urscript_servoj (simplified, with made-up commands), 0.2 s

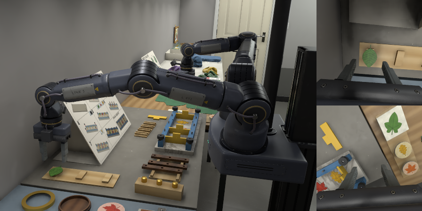R joints -81 -50 -88 113 -73 81 39, 322 -442 132, 0 -1 -100, -41 -91 1, 57. L joints 8 74 4 27 -24 77 -92, 689 290 67, 0 0 -100, -100 -1 0, 62. Torso joints 589. Base. Camera 187 1147 570, 16 -94 -31, -98 -18 3
right: servoj([-1.4210, -0.8791, -1.5418, 1.9742, -1.2680, 1.4153, 0.6730])
right: rq_move(123)
left: servoj([0.1472, 1.2987, 0.0653, 0.4649, -0.4210, 1.3490, -1.6077])
left: rq_move(112)
set_torso([0.589])
set_base([0.000, 0.000, 0.0000])

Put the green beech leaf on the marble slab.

right: servoj([-1.4220, -0.8794, -1.5427, 1.9735, -1.2683, 1.4154, 0.6730])
left: servoj([0.1465, 1.3063, 0.0662, 0.4474, -0.4190, 1.3620, -1.6100])
left: rq_move(123)
set_base([0.000, 0.000, -0.0004])
